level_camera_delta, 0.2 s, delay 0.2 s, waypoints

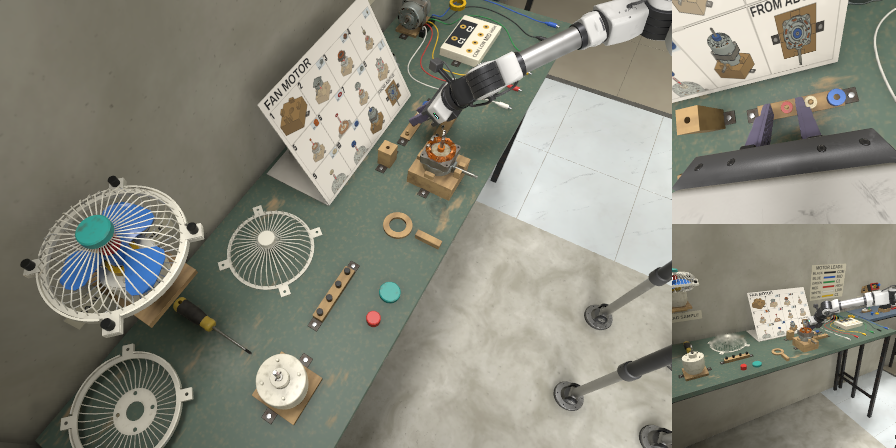R 159 865 812, -52 79 33, 54 1 84, 32. Base. Camera 913, -5 87 50, 100 6 0

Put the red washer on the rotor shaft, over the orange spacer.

R495515505500499500500 B500500500
